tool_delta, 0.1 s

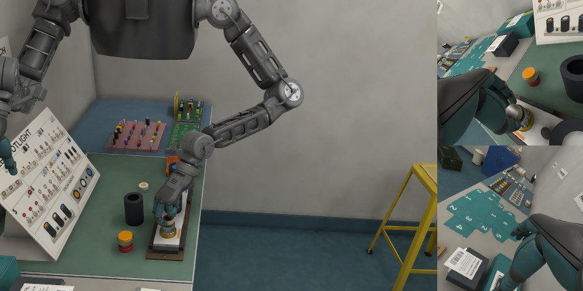R -409 463 634, 0 100 0, -3 0 -100, 96, tips 15 -12 123, 21 106 124, 4 106 125, -13 107 122. L -108 717 871, -1 100 0, 60 0 80, 27, tips 15 -25 125, 24 -66 126, 7 -67 125, -10 -42 58. Base. Camera 1626, 2 48 87, 100 -5 0

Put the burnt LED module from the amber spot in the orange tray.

R500500500 L501499496500500500485t501493499i499505499m500504499r500500500 B500500500
